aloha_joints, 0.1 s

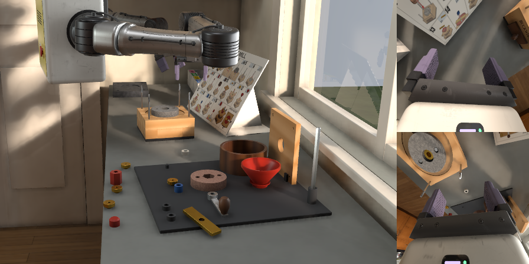R joints 88 43 -84 132 92 -95 20, 372 -142 218, 0 0 -100, 93 -36 0, 81. L joints 79 71 -85 130 82 -58 2, 432 244 181, 27 -42 -87, -84 -55 0, 94. Torso joints 353. Base. Camera -217 -1768 563, 34 89 -30, 94 -35 2
[1.381, 1.236, -1.485, 2.266, 1.439, -1.018, 0.043, 1.00, 1.533, 0.749, -1.458, 2.303, 1.608, -1.652, 0.350, 0.86, 0.353, 0.000, 0.000, 0.000]

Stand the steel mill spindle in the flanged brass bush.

[1.381, 1.236, -1.485, 2.267, 1.439, -1.019, 0.043, 1.00, 1.533, 0.898, -1.433, 2.305, 1.627, -1.664, 0.222, 0.43, 0.353, 0.000, 0.000, 0.000]
